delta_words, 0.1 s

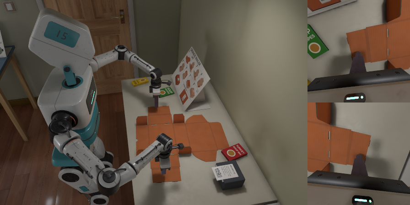R 28 1108 677, 0 100 2, 10 2 -99, 0. L -4 1109 1193, 0 100 -3, 3 -3 -100, 0. Base. Camera 1156, -1 67 74, 100 2 0

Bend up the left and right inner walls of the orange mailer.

R right 12 down 9 near 39 tipnear 1 L right 8 down 9 away 40 tipaway 1 cw 1
